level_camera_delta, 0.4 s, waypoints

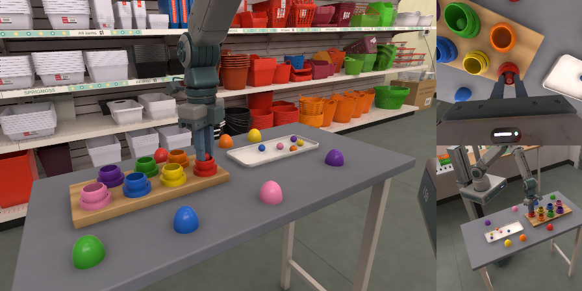R -39 235 567, 0 100 0, 56 0 83, 21. Base. Camera 304, -1 36 93, 100 4 0

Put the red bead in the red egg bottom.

R500500500500500500511 B500500500
